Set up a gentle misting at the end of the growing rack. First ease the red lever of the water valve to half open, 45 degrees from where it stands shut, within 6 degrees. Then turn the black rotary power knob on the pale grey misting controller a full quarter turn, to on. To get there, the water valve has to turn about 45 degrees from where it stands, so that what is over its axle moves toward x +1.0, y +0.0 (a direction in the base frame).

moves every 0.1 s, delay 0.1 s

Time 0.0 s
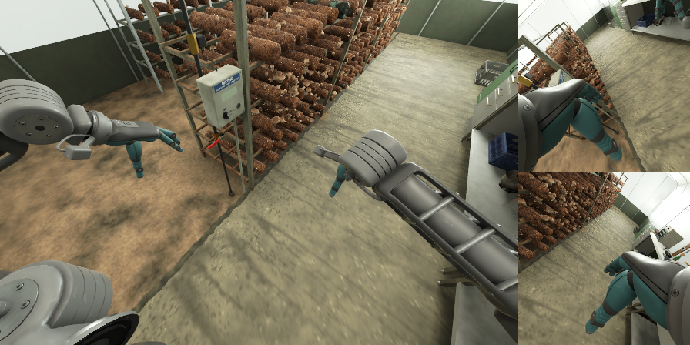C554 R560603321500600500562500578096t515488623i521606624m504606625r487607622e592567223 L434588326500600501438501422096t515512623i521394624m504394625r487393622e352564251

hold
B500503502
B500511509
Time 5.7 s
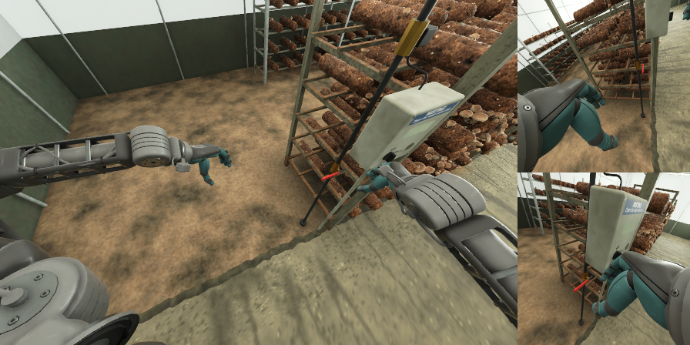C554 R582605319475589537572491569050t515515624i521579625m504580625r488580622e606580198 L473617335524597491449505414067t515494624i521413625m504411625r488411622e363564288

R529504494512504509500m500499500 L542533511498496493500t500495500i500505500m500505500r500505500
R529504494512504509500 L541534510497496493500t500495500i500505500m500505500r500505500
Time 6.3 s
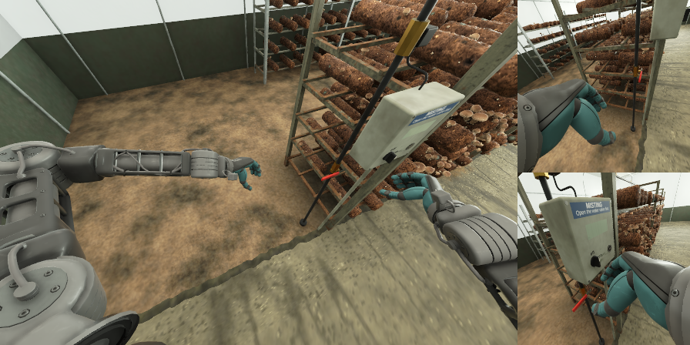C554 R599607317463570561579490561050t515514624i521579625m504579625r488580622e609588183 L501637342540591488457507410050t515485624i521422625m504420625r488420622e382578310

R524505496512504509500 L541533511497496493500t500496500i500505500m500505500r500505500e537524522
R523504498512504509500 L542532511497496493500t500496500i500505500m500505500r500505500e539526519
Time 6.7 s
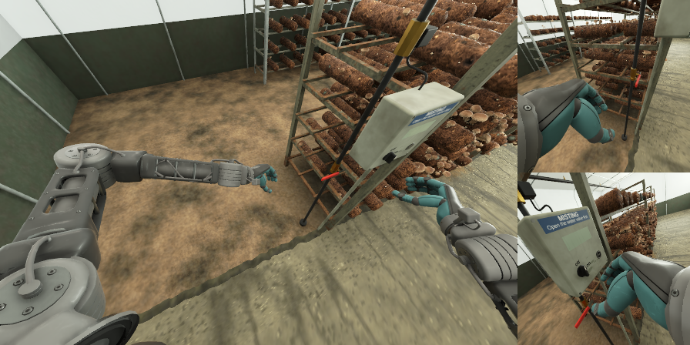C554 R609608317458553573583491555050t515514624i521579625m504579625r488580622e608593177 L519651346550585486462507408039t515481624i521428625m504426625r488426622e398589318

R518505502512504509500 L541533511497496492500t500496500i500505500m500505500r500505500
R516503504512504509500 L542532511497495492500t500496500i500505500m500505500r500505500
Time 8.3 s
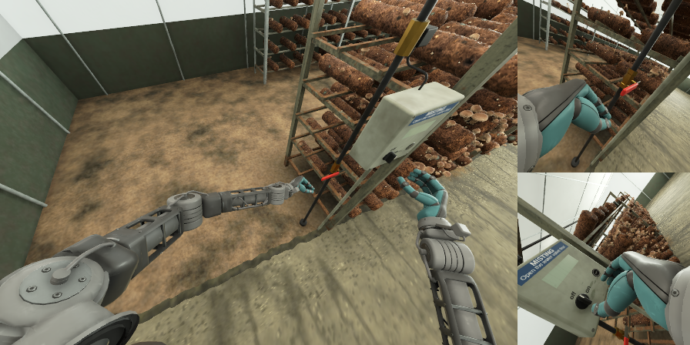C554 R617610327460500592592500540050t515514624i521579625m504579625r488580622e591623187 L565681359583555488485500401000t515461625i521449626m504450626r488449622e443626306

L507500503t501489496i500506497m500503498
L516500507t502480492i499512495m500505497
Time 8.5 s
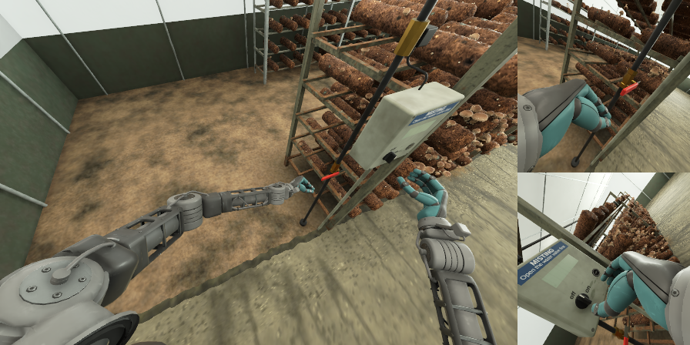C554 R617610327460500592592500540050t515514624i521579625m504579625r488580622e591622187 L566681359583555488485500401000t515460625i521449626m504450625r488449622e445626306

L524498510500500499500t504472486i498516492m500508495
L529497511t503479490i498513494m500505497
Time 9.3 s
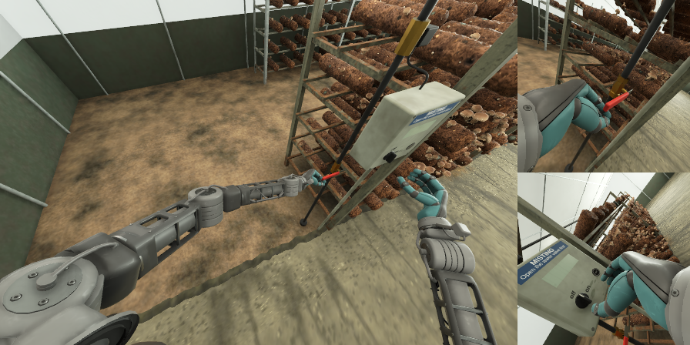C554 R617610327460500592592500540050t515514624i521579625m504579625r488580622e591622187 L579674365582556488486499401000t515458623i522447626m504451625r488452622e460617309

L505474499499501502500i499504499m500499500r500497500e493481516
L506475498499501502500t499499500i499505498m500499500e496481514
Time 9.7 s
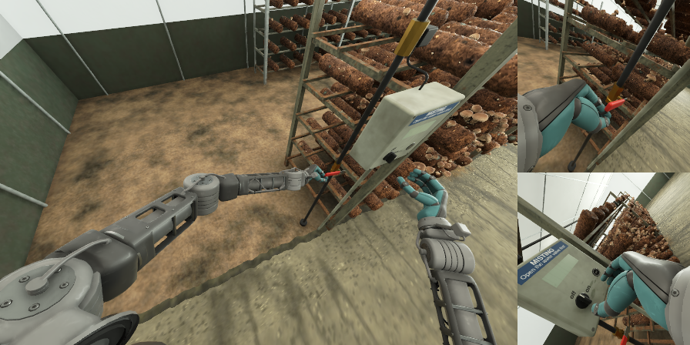C554 R617610327460500592592500540050t515514624i521579625m504579625r488580622e591622187 L580666366580559487486496401000t515458623i521448626m504450625r488449622e459610314

L510477499500501502500m500501500e504483508
L510480500
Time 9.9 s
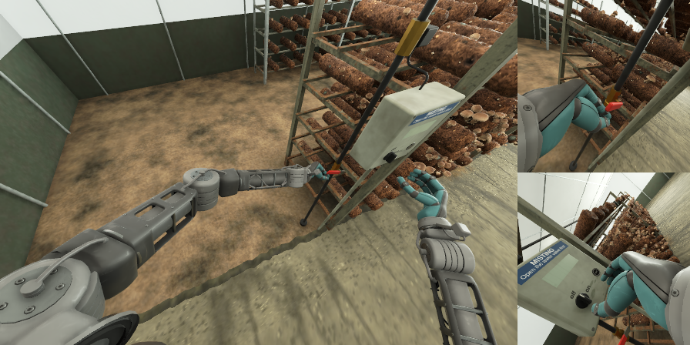C554 R617610327460500592592500540050t515514624i521579625m504579625r488580622e591622187 L581663366579560486486496401000t514458624i521449626m504450625r488449622e459606316

L510483500500501501500i500503499
L509487500
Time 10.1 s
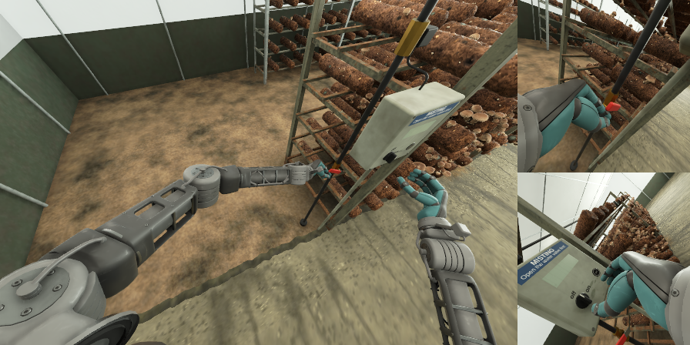C554 R617610327460500592592500540050t515514624i521579625m504579625r488580622e591622187 L582661366578561486486495401000t514459624i521450626m504451625r488449622e460604316

L508489499
hold
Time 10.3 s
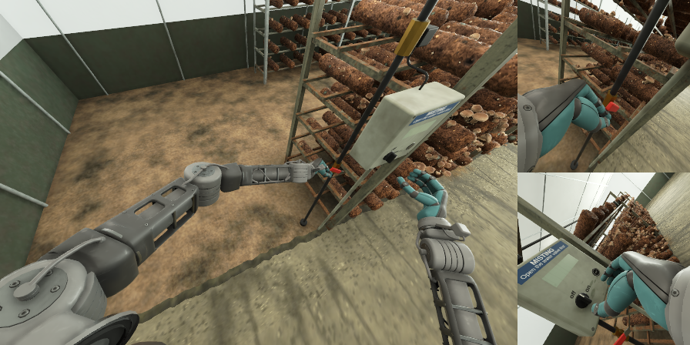C554 R617610327460500592592500540050t515514624i521579625m504579625r488580622e591622187 L582660366578561486486495401000t514459624i521450625m504451625r488449622e461603317

hold
hold
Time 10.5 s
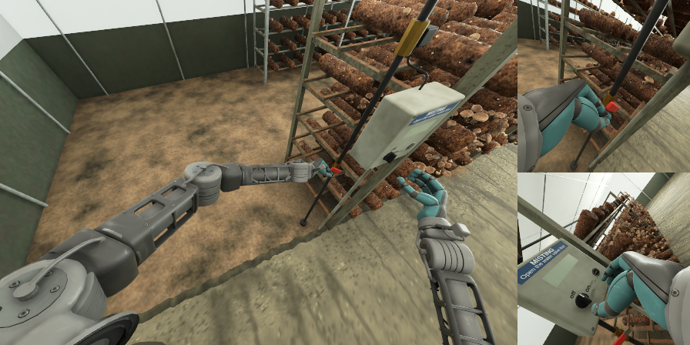C554 R617610327460500592592500540050t515514624i521579625m504579625r488580622e591622187 L582660366578561486486495401000t514459624i521450625m504451625r488449622e461603317

R499498504t500505500i500495500m500495500r500495500e495505505 L506493499t500498499
R496496508 L507492500500500500500
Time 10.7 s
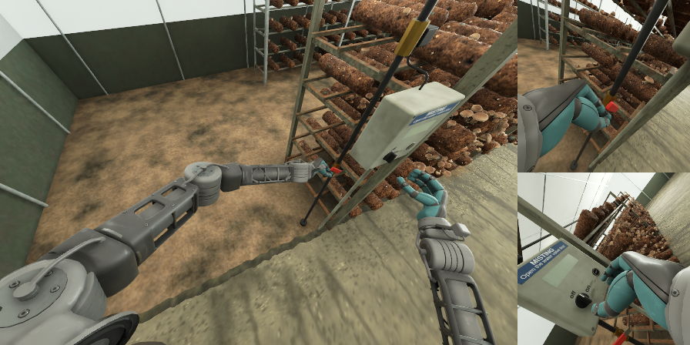C554 R616610328460500592592500540048t515515624i521578626m504578625r488579622e590623188 L582659366578561486486495401000t514459624i521450625m504451625r488449622e461603317

R492495514i500495500m500495500r500495500 L507492500
R491494518t500504500i500495500m500495500r500495500e486507520 L507492500i500501500
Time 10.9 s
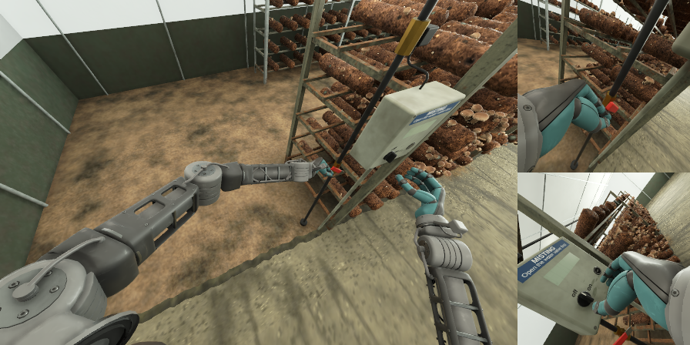C554 R615609330460500592592500540041t515519624i521574626m504575625r488575622e589624191 L583659367577562486487494401000t514460624i521451625m504451625r488449622e462602317

R490495521t500504500i500494500m500495500r500495500e483507523
R490497521t500504500i500494500m500495500r500495500e485504522 L504494498t500497499
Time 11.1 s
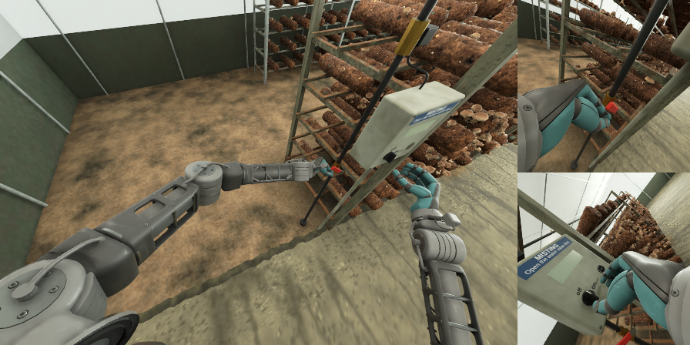C554 R612608334460500592592500540035t515521625i521571626m504571625r488572622e585625195 L583658367577562486486494401000t514460624i521451625m504451625r488449622e462602317

R493497518t500504500i500494500m500495500r500495500 L497500495500501500500i501500500
R496498514t500504500i500494500m500495500r500495500 L487505492
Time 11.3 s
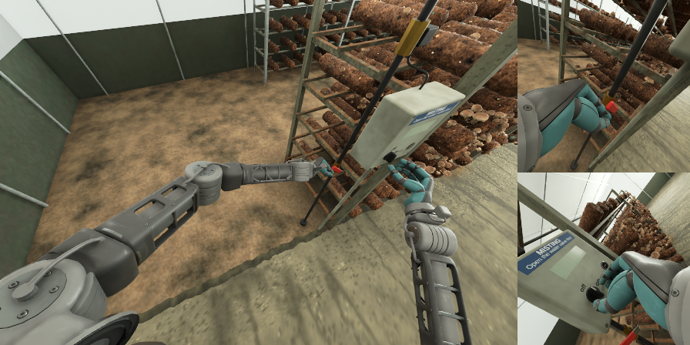C554 R610608338460500592592500540030t515523625i521567626m504568625r488569622e583626199 L582658366577562486486495401000t514459624i521449626m504451625r488449622e460603317

R496499510t500505500i500494500m500495500r500495500 L471509486
R496500507t500505500i500494500m500495500r500495500 L458510481i499502499e450511508
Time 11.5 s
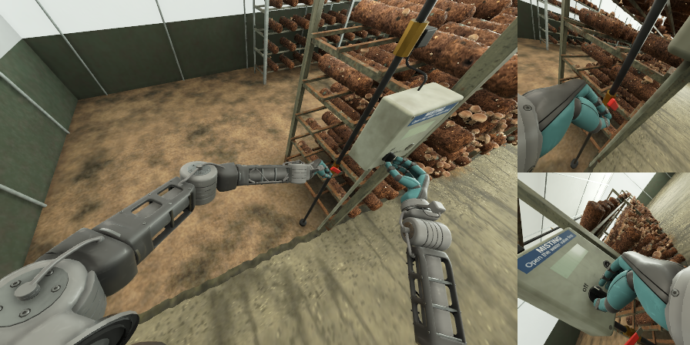C554 R609607341460500592592500540024t515526625i521564626m504565625r488566622e582626201 L577660363577562485486495401000t514459623i522449626m504451625r488449622e453605318

Rt500505500i500494500m500495500r500495500 L456505481e450506507
Rt499505500i500499500m500495500r500495500 L463499484
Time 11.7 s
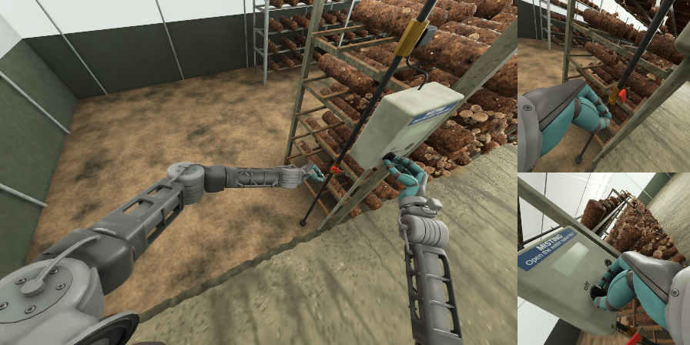C554 R609607342460500592592500540019t516529625i521562626m504563625r488563622e582625202 L568661359577562486486495401000t514459623i522449626m504451625r488449622e442607320

Rt499505500i500499499m500501500r500495500 L474497488
Rt500505500m500501500r500495500 L481499491
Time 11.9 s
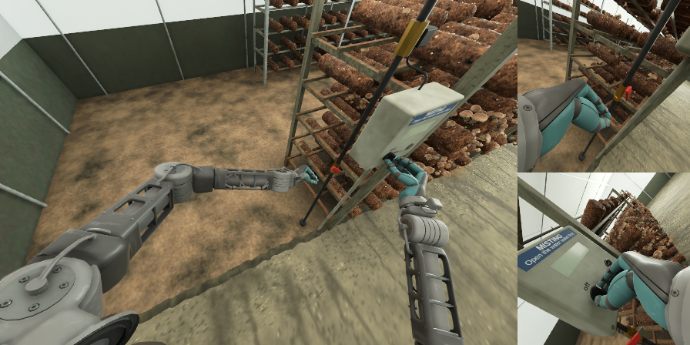C554 R609607342460500592592500540015t515532625i521562626m504561626r488560622e581625202 L562661356577562486486495401000t514459623i521449626m504451625r488449622e435607320

Rt500505500r500494500 L490500496
Rt500505500r500494500 L497500499
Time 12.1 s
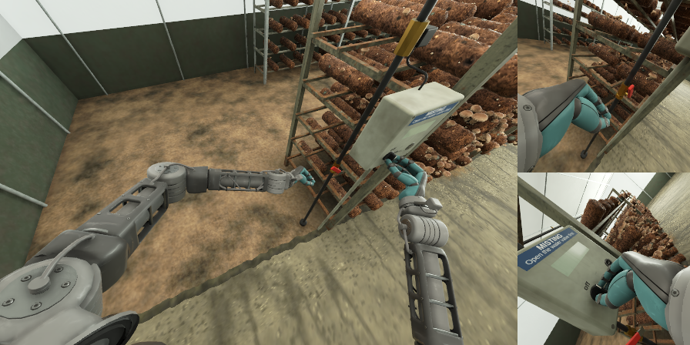C554 R609607342460500592592500540013t515535625i521562626m504563626r488557622e581625202 L559661356577562486486495401000t514459623i521449626m504451625r488449622e432607320

Rt500505500r500494500
Rt500505500i500499500 Lt500497499
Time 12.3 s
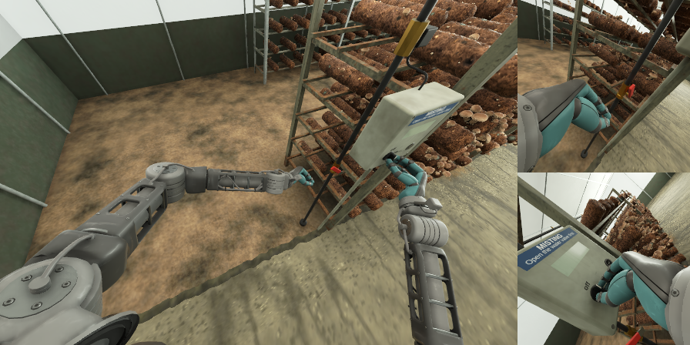C554 R609607342460500592592500540010t515537625i521562626m504563626r488553622e581625202 L559660356577562486486495401000t514459623i521449626m504451625r488449622e432607320

Rt500505500
Rt500504498i500497499m500498499r500505500
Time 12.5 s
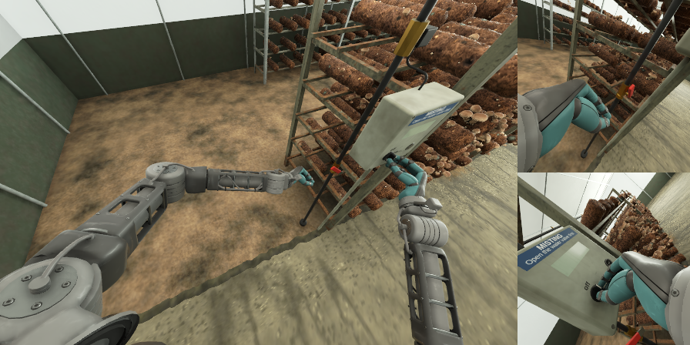C554 R609607342460500592592500540008t515540625i521563626m504563626r488551622e581625202 L559661356577562485486495401000t514459623i521449626m504451625r488449622e432607320

Rt502517493i499489497m500494498
Rt504530483i499481492m500490495 L500500499i500503499
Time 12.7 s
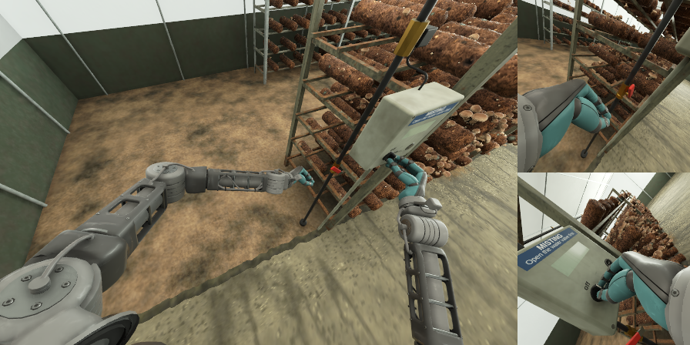C554 R609607342460500592592500540005t515542624i521562625m504562625r488555622e581625202 L559661355577562485486495401000t514459623i521449626m504451625r488449622e432607320

R500500499t506537477i499476489m501487494
hold
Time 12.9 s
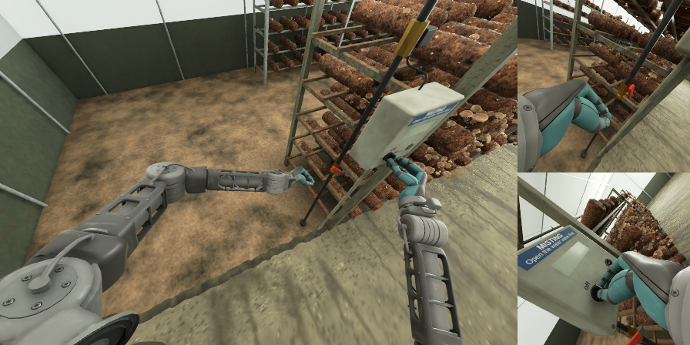C554 R609607342460500592592500540003t515543623i520561625m504562625r488556622e581625202 L559661355577562485486495401000t514459623i522449626m504451625r488449622e432607320

Ri500476489 Li499503499
Ri503475489
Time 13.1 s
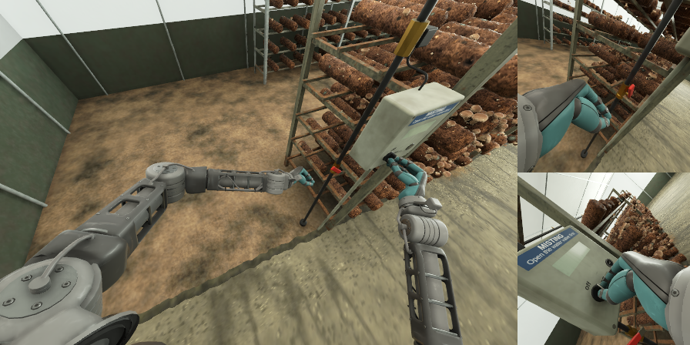C554 R609607342460500592592500540003t515544623i518561625m505561625r488556622e581626202 L559660355577562485486495401000t514459623i522449626m504451625r488449622e432607320

Rt506535479
hold
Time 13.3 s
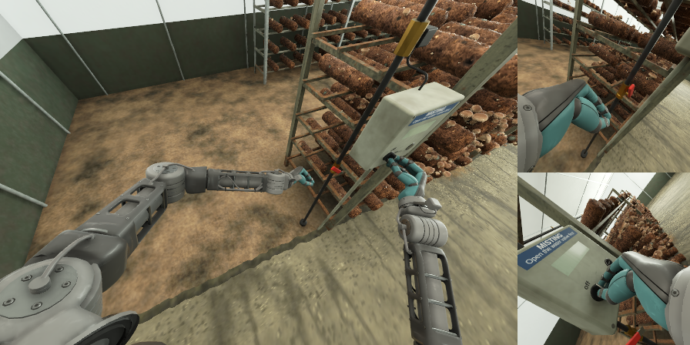C554 R609608342460500592592500540003t516544623i521561625m505561625r488556622e581626202 L559661355577562485486495401000t514459623i521449626m504451625r488449622e432607320

R501500499498500506500 Lt500501500i500499500m500497500r500497500
R501500499494500514500 Lt500511501i500488501m500490500r500491500
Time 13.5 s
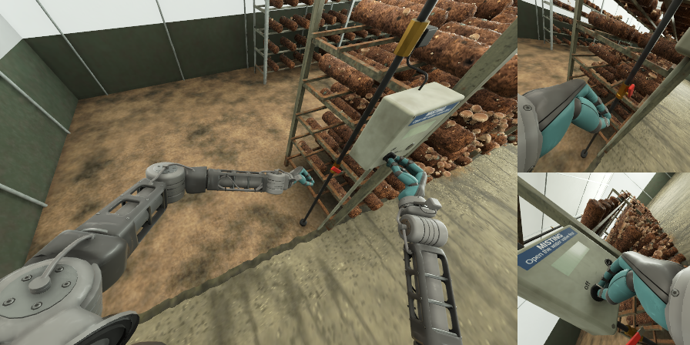C554 R609607342460500592592503540003t516543623i521561625m505561625r488556622e581626203 L559661355577562485486495401000t514459623i521449626m504450625r488449622e432607320

R501500499489500525500 Lt500522501i500477500m500480501r500480500
R501500499485500535500 Lt500523501i500476500m500478501r500477500
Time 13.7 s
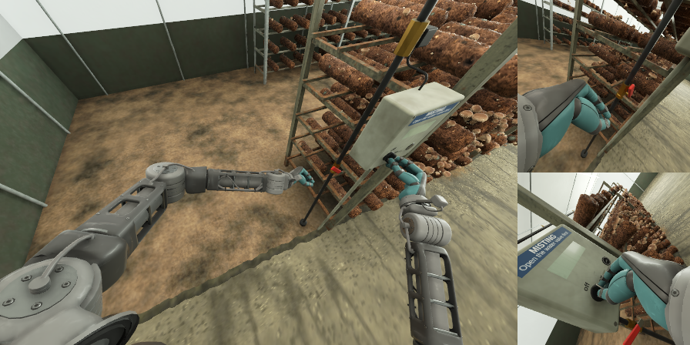C554 R609607342460500592590521539003t516543623i521561625m505561625r488556622e580626204 L559661355577562485486495401013t514468624i521439626m504441625r488440622e432607320

R501501499482500541500 Lm500485500r500484500
R501501499480500544500 Lm500489500r500490500
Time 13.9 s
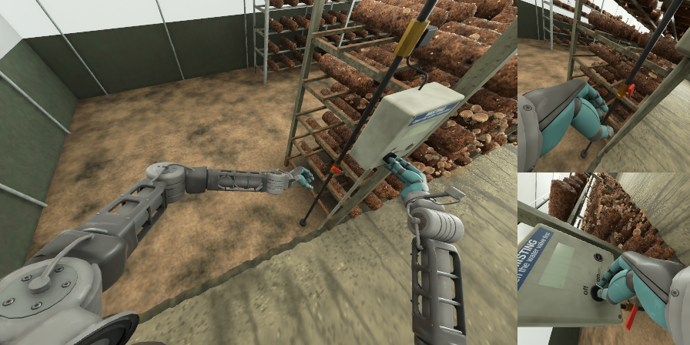C554 R609607342460499592579551535003t516543623i521561625m505561625r488556622e580624207 L559661355577562485486495401040t514481625i521425626m504428626r488426622e432607320

R500502499479499546500e510475520 Lt501503500
R500502499479499547500e513468520
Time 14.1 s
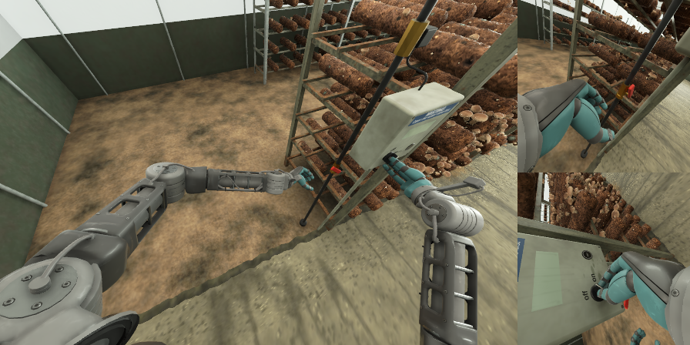C554 R609607342460499592557578525003t516543623i521561625m505561625r488556622e582619211 L559660355577562486486495401046t514484625i521423626m504423626r488422622e432607320

R499503498480500545500
R499503498481500542500e509465519
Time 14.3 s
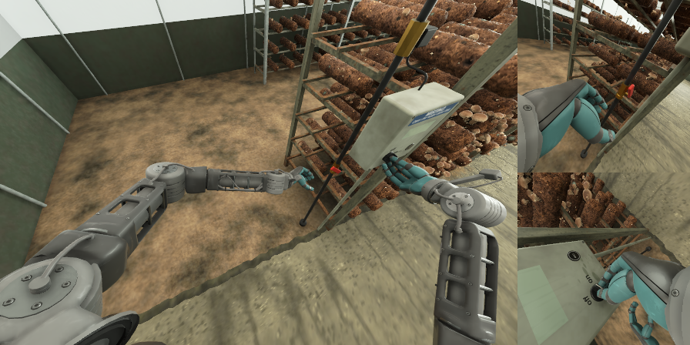C554 R609607342460499592529595513003t516543623i521561625m505561625r488556622e584612215 L559660355577562486486495401047t515484625i521423626m504422626r488422622e432607320

R498503498484499536500
R498503498486499530500
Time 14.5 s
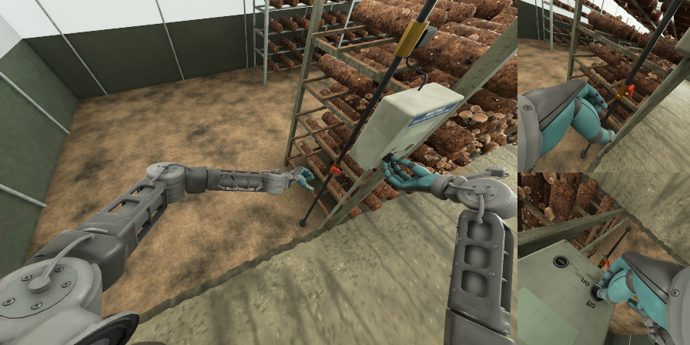C554 R609607342460500592502600501003t517543623i521561625m505561625r488556622e585604219 L559660355577562486486495401047t515484625i521423626m504422626r488422622e432607320

R497504497491500520500
R497503497496500509500i499478490m499487494
